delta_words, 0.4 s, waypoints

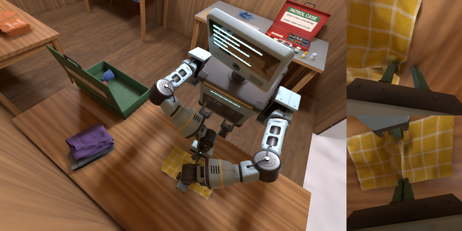R 234 880 345, -4 100 -9, -88 1 47, 4. L 157 928 216, 2 100 3, -48 3 -87, 42. Base. Camera 941, 9 81 58, 99 -11 0

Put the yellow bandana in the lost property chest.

R right 0 open 1 L right 1 up 1 away 1 tipaway 0
